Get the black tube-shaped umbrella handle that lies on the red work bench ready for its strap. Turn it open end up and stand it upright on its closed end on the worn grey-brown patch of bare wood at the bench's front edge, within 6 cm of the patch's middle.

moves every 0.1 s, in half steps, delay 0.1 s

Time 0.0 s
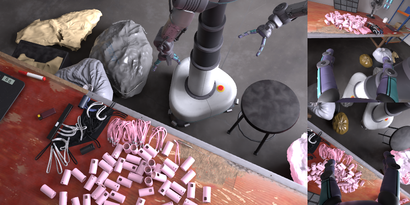C567 R501765404500600500594500534083t500450596i508549597m492549597e518669403 L582780433427537443434483574083t500550596i508451597m492451597e637716440

hold
R483492487498490504500t500504500i500496500m500496500
R458480467495472508500t500507500i500493500m500493500
R435468448493456514500t500510500i500490500m500490500e461476513
R418460437491446519500t500510500i500490500m500490500e483484511
R409454430493444522500t500509500i500490500m500490500e502498502
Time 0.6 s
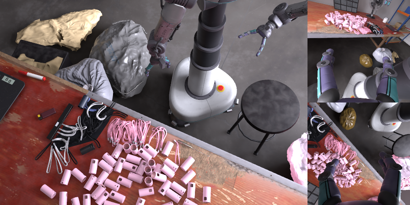C567 R490760396493600495584508554070t500459596i508540597m492540597e513666405 L582780433427537443434483574083t500550596i508451597m492451597e637716440

R409452428496442524500t500507500i500496500m500496500e504506496
R411450430498442524500t500505500i500496500m500496500
R411450432500442526500t500500501i500497500m500497500
R409450430500442528500t500513500i500485499m500485499
R411450430502444528500t500498499i500499499m500499499
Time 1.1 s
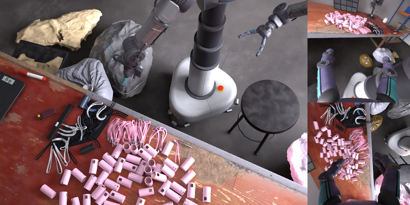C567 R466747377477596485541524588053t500467597i508531597m492531597e512667404 L582780433427537443434483574083t500550596i508451597m492451597e637716440

R411448430504444530500t500499499i500502500m500502500
R411446432506446532500t500496499
R414444433508448532500
R418446435508450532500
R426452441508456530500
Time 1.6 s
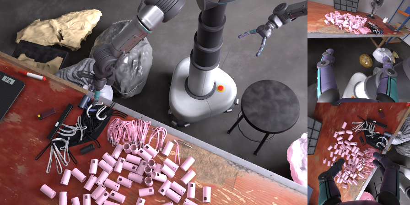C567 R442733359461589475487522597051t500468596i508531597m492531597e501672400 L582780433427537443434483574083t500550596i508451597m492451597e637716440

R439458450508464528500
R451464459507470522500
R462472468505478516500
R477482481503486510500e484522495
R490492493e498512496
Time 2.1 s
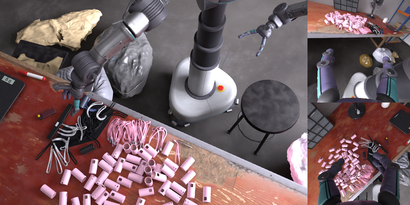C567 R428724348452582469457509590051t500468596i508531597m492531597e490680398 L582780433427537443434483574083t500550596i508451597m492451597e637716440

R500496498500498502500e502502498
hold
R500500500
R500502500
R500508500e500506500 L500506500e500508500
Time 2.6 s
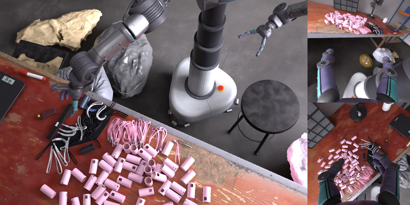C567 R427723347452582468455508589051t500468596i508531597m492531597e489681398 L582780433427537443434483574083t500550596i508451597m492451597e637716440

R500514502e500514500 L500516500e500516500
R500522502e500524500 L500522502e500524500
R500528500e500530500 L500528502e500530500
R500536500e500536500 L500536500e500536500
R500544500e500540500 L500544500e500544500
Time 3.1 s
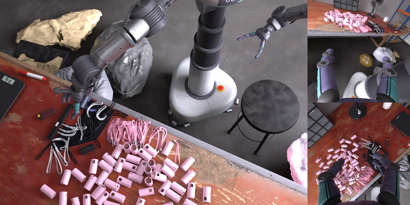C567 R427729347452582468455508589051t500468596i508531597m492531597e489686397 L582785433427537443434483574083t500550596i508451597m492451597e637721440

R500550500e500544498 L500550500e498550500
R500546500e500542498 L500546500e498546500
R500540500e500540500 L500540500e500540500
R500538502e500538500 L500538500e500538500
R500538502e500538500 L500538500e500540500
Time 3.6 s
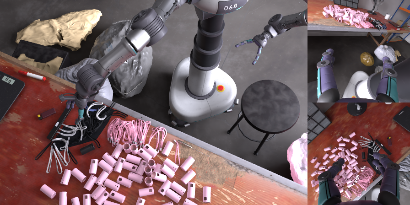C567 R427741347452582468455508589051t500468596i508531597m492531597e489697397 L582798433427537443434483574083t500550596i508451597m492451597e637733440

R500538500e500540500 L500540500e500540500
R500538500e500540500 L500538502e500540500
R500536500e500540500 L500536502e500538500
R500540500e500540500 L500540500e500540500
R500540500e500540500 L500540500e500540500
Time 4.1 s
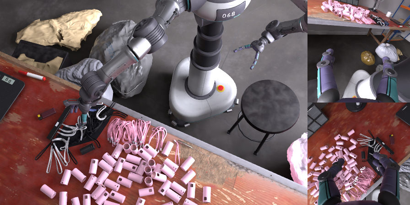C567 R427753347452582468455508589051t500468596i508531597m492531597e489709397 L582809433427537443434483574083t500550596i508451597m492451597e637746440

R500538502e500538500 L500540500e500540500
R500538500e500538500 L500538500e500540500
R500536500e500538500 L500534500e500536500
R500536500e500538500 L500536500e500536500
R500536502e500538500 L500538500e500540500
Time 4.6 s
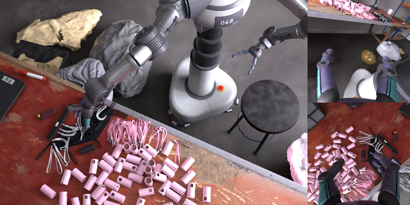C567 R427762347452582468455508589051t500468596i508531597m492531597e489718397 L582818433427537443434483574083t500550596i508451597m492451597e637754440

R500542500e500540500 L500542502e500544500
R500540500e500540500 L500538502e500540500
R500538500e500538500 L500538500e500538500
R500536502e500538500 L500538500e500538500
R500538500e500540500 L500538500e500540500
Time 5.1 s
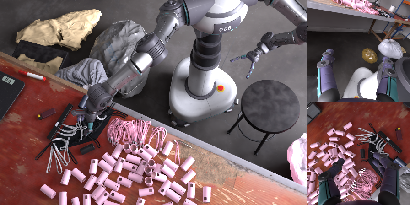C567 R427773347452582468455508589051t500468596i508531597m492531597e489728397 L582829433427537443434483574083t500550596i508451597m492451597e637764440

R500538500e500540500 L500538500e500538500
R500538500e500538500 L500538500e500538500
R500536502e500538500 L500538500e500538500
R500538500e500540500 L500540500e500540500
R500540500e500540500 L500540500e500542500
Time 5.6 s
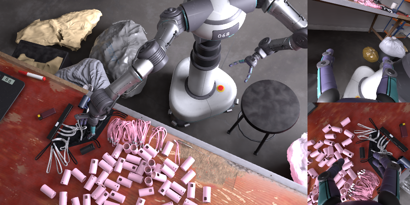C567 R427784348452582468455508589051t500468596i508531597m492531597e489741397 L582840433427537443434483574083t500550596i508451597m492451597e637777440

R500540500e500540500 L500538500e500538500
R500538500e500538500 L500538502e500538500
R500536500e500538500 L500538502e500538500
R500536502e500538500 L500536500e500538500
R500540502e500540500 L500540500e500540500
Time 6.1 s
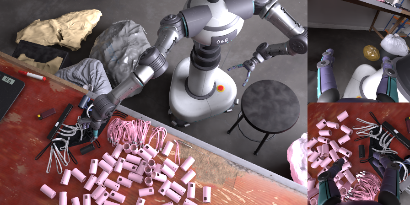C567 R427794348452582468455508589051t500468596i508531597m492531597e489751397 L582851433427537443434483574083t500550596i508451597m492451597e637787440

R500540500e500540500 L500540500e500540500
R500538500e500540500 L500538500e500538500
R500538500e500540500 L500538500e500538500
R500538500e500538500 L500536500e500538500
R500532500e500536502 L500532500e502534500
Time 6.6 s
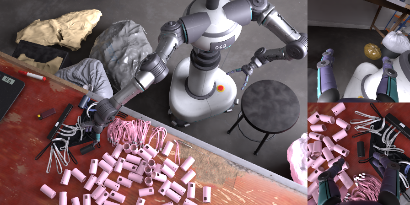C567 R427804347452582468455508589051t500468596i508531597m492531597e489759397 L582860433427537443434483574083t500550596i508451597m492451597e637796440

R500524500e500532502 L500524500e504526500
R500516500e500522502 L500516500e502518500
R500508500e498510502 L500510500
R500504502e500504500
hold
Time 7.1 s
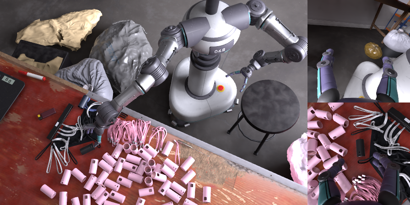C567 R427808347452582468455508589051t500468596i508531597m492531597e489766398 L582865433427537443434483574083t500550596i508451597m492451597e638802440

hold
hold
R490524495t500504500i500497500m500497500
R481548491t500505500i500496500m500496500
R475562488t500505500i500496500m500496500
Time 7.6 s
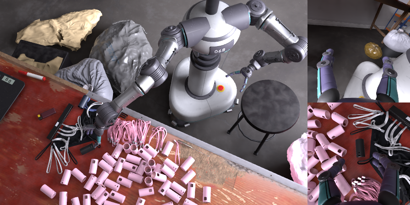C567 R426812347452582468455508589048t500470596i508530597m492529597e489768397 L582865433427537443434483574083t500550596i508451597m492451597e638802440

R477562487t500502500
R479556489t500515497i500488498m500488498
R483548491t500501500i500499500m500499500
R490536493i500501500m500501500
R492526495
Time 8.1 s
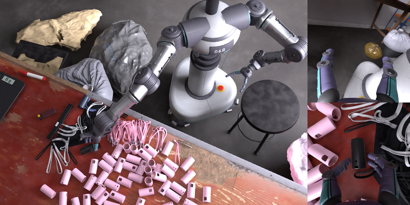C567 R421827344452582468455508589033t500479595i508522597m492522597e481781396 L582865433427537443434483574083t500550596i508451597m492451597e637802440

R496514496
hold
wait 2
Rt500504500i500496500m500496500 Lt500496500i500504500m500504500
Rt500505500i500495500m500495500 Lt500495500i500505500m500505500
Rt500505500i500495500 Lt500495500i500505500m500505500
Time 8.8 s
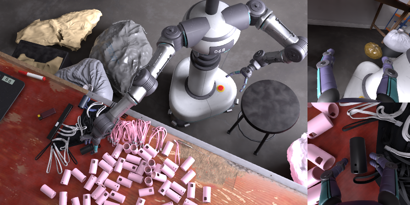C567 R420829343452582468455508589037t500476596i508523597m492524597e479786397 L582865433427537443434483574083t500548596i508453597m492453597e637802440

Rt500505500i500495500m500495500 Lt500497501i500502501m500502501
Rt500505500i500495500m500495500 Lt500492502i500506502m500506502
Rt500505500i500495500m500495500 Lt500499500i500499500m500499500
Rt500500499i500499500m500495500 Lt500497500i500503500m500503500
Rt500502499i500498499m500499499 Lt500494501i500506501m500506501
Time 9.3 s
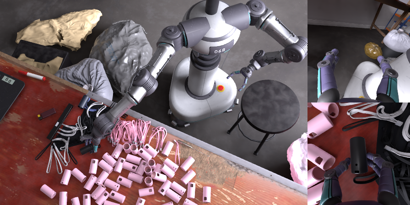C567 R420829343452582468455508589026t500481596i508519597m492518597e479786397 L582865433427537443434483574072t500541597i508458598m492458598e637802440

Rt500508498i500494499m500496499 Lt500488501i500510501m500510501
Rt500513496i500491497m500493498 Lt500503499i500497499m500497499
Rt500515495i500489497m500491497 Lt500508498
Rt500513496m500490497 Li500493498m500493498
R502488502500498500500 L495490490496500502500
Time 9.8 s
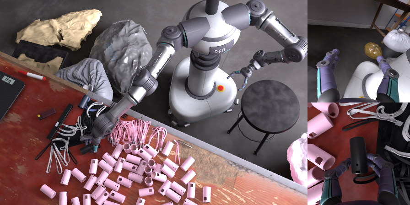C567 R420829343452582468455508589023t500483596i508518597m492517597e479786397 L582865433427537443434483574071t500541597i508459598m492459598e637802440

R508466501500496500500 L488474469490500505500
R528444500504488498500 L480456443485498509500t500501500
R554430499508476497500 L473440424479498511500
R580426499510464495500 L471434418477498514500
R598432502510456495500 L473436422477498514500
